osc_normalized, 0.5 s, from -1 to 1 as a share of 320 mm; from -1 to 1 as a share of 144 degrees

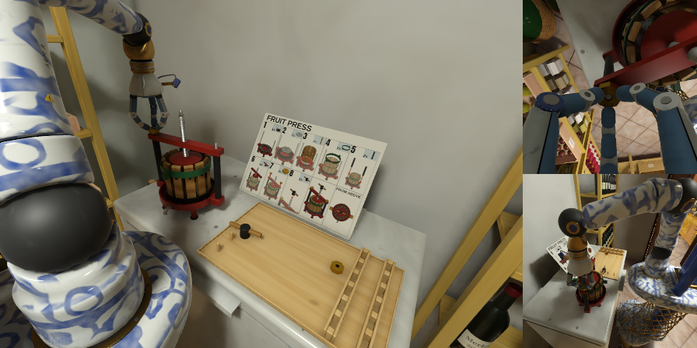R 408 338 257, 1 0 -100, -69 -72 0, 19, tips 0 -17 144, 16 8 144, -17 8 145. Base. Camera 9 -330 514, 72 48 -50, 58 -81 5

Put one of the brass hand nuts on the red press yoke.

[-0.001, 0.001, 0.004, 0.003, 0.001, 0.003, 0.31, 0.000, -0.083, 0.025, 0.098, 0.056, 0.040, -0.094, 0.056, 0.039, 0.000, 0.000, 0.000]
